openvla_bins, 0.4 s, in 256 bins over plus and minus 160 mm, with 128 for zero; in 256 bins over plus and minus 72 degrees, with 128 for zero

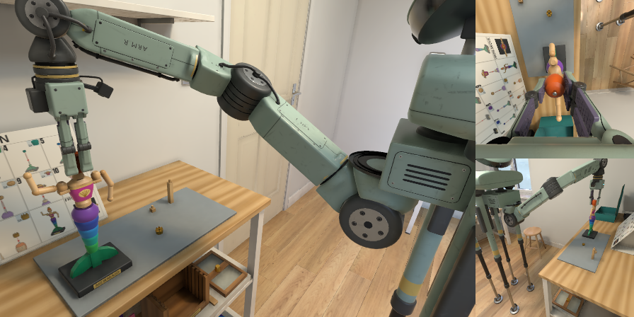R -310 3 519, -5 92 39, 71 31 -63, 30. Base. Camera 498, 5 -92 -39

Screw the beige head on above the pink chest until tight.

127 128 128 128 128 128 95 128 128 128
